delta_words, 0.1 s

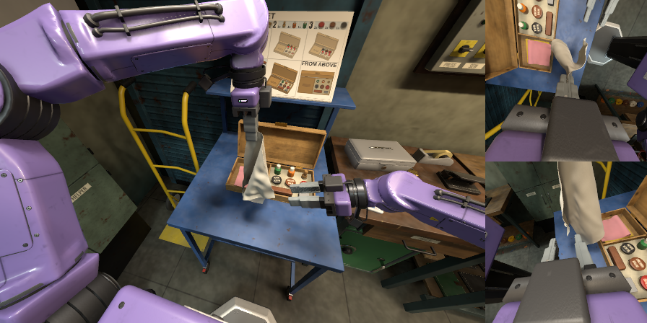R 141 369 254, -87 42 26, 30 4 95, 34. L 23 234 341, 10 99 -3, -26 0 -97, 2. Base. Camera 1412, 0 69 72, 100 0 0

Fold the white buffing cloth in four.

R left 20 down 7 away 4 tipaway 0 L right 0 tipaway 0 close 1 B500500500
